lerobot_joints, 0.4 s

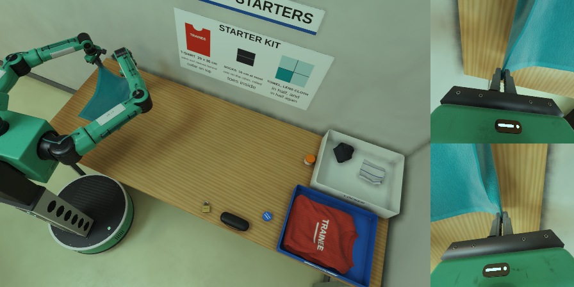R joints 91 34 -94 77 87 -81 -39, 728 -225 982, 12 0 -99, 98 -13 12, 4. L joints 87 7 -88 53 82 -84 -52, 770 20 981, 11 -2 -99, -98 15 -11, 8. Torso joints 655. Base. Camera -298 -999 2303, 47 10 -88, 26 -97 3
{"right_j1.pos": 90.6, "right_j2.pos": 34.2, "right_j3.pos": -94.4, "right_j4.pos": 76.8, "right_j5.pos": 86.6, "right_j6.pos": -81.1, "right_j7.pos": -39.2, "right_grip.pos": 4, "left_j1.pos": 86.9, "left_j2.pos": 6.7, "left_j3.pos": -87.5, "left_j4.pos": 52.7, "left_j5.pos": 82.3, "left_j6.pos": -84.4, "left_j7.pos": -52.4, "left_grip.pos": 8, "t1.pos": 655.1, "forward.pos": 0.0, "left.pos": 0.0, "turn_left.pos": 0.0}

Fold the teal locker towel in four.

{"right_j1.pos": 90.2, "right_j2.pos": 33.7, "right_j3.pos": -94.5, "right_j4.pos": 75.6, "right_j5.pos": 85.1, "right_j6.pos": -79.7, "right_j7.pos": -39.7, "right_grip.pos": 0, "left_j1.pos": 86.5, "left_j2.pos": 5.7, "left_j3.pos": -87.4, "left_j4.pos": 50.3, "left_j5.pos": 81.2, "left_j6.pos": -82.5, "left_j7.pos": -53.7, "left_grip.pos": 5, "t1.pos": 655.1, "forward.pos": 0.0, "left.pos": 0.1, "turn_left.pos": 0.0}
